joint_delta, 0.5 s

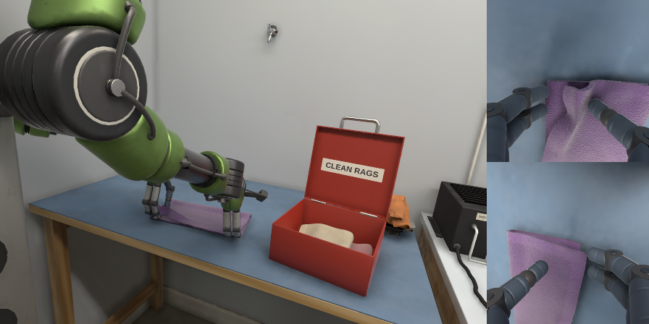R joints 3 -27 93 82 -18 85, 398 -192 42, 42 7 -90, -85 -31 -42, 45, tips 0 -32 146, 12 30 147, -12 30 147. L joints -38 -10 87 -37 -50 -117, 391 46 27, 4 -2 -100, 99 12 4, 45, tips 0 32 145, 12 -30 146, -12 -30 146. Torso joints 796. Base. Camera -257 -481 397, 89 38 -25, 41 -91 7

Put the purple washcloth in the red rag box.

R514448606360473643499t500501500i500500500m500501500 L496479590529441453499t500500500i500500500m500500500 B500500500
